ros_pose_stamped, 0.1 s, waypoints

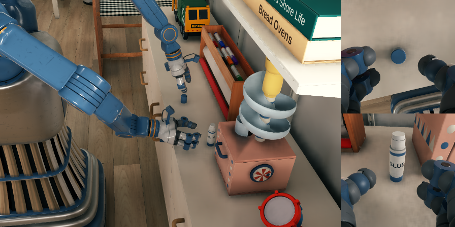R 598 -214 58, 98 -5 -18, -5 -100 0, 47, tips 0 -36 116, 15 34 117, -15 34 117. L 616 51 89, 33 -7 -94, -21 -98 0, 44, tips 0 34 116, 15 -33 117, -15 -33 117. Camera 372 -1106 805, 13 80 -59, 99 -15 3
right_pose: {position: {x: 0.5978, y: -0.2136, z: 0.0577}, orientation: {x: 0.766, y: -0.021, z: 0.642, w: 0.018}}
right_gripper: {position: 0.0474}
right_thumb: {thumb_x: 0.0000, thumb_y: -0.0360, thumb_z: 0.1160}
right_index: {index_x: 0.0153, index_y: 0.0340, index_z: 0.1173}
right_middle: {middle_x: -0.0153, middle_y: 0.0340, middle_z: 0.1173}
left_pose: {position: {x: 0.6159, y: 0.0506, z: 0.0889}, orientation: {x: 0.980, y: -0.104, z: 0.169, w: 0.020}}
left_gripper: {position: 0.0441}
left_thumb: {thumb_x: 0.0000, thumb_y: 0.0338, thumb_z: 0.1158}
left_index: {index_x: 0.0152, index_y: -0.0329, index_z: 0.1171}
left_middle: {middle_x: -0.0152, middle_y: -0.0329, middle_z: 0.1171}

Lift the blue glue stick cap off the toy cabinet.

right_pose: {position: {x: 0.5999, y: -0.2102, z: 0.0548}, orientation: {x: 0.764, y: -0.026, z: 0.644, w: 0.022}}
right_gripper: {position: 0.0479}
right_thumb: {thumb_x: 0.0000, thumb_y: -0.0365, thumb_z: 0.1160}
right_index: {index_x: 0.0153, index_y: 0.0342, index_z: 0.1170}
right_middle: {middle_x: -0.0153, middle_y: 0.0342, middle_z: 0.1170}
left_pose: {position: {x: 0.6172, y: 0.0505, z: 0.0864}, orientation: {x: 0.981, y: -0.104, z: 0.165, w: 0.017}}
left_gripper: {position: 0.0445}
left_thumb: {thumb_x: 0.0000, thumb_y: 0.0342, thumb_z: 0.1159}
left_index: {index_x: 0.0152, index_y: -0.0334, index_z: 0.1169}
left_middle: {middle_x: -0.0152, middle_y: -0.0334, middle_z: 0.1169}
